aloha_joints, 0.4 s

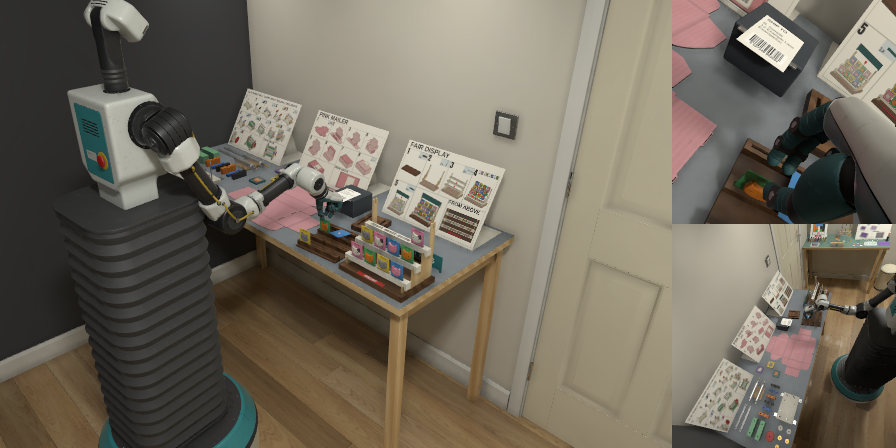R joints 22 0 81 8 -63 1, 582 -206 886, 5 14 -99, 100 0 5, 14, tips 15 32 125, 24 61 125, 6 61 125, -10 40 66, -22 39 59. Torso joints 445. Base. Camera -745 -1406 1798, 67 58 -47, 66 -76 0
[0.387, 0.008, 1.410, 0.135, -1.094, 0.022, 0.14, 0.015, 0.032, 0.125, 0.024, 0.061, 0.125, 0.006, 0.061, 0.125, -0.010, 0.040, 0.066, -0.022, 0.039, 0.059, 0.445, 0.000, 0.000, 0.000]

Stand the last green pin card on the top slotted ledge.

[0.381, 0.004, 1.365, 0.134, -1.042, 0.015, 0.00, 0.015, 0.041, 0.125, 0.024, 0.053, 0.125, 0.006, 0.052, 0.125, -0.010, 0.040, 0.066, -0.022, 0.039, 0.059, 0.445, 0.000, 0.000, 0.000]
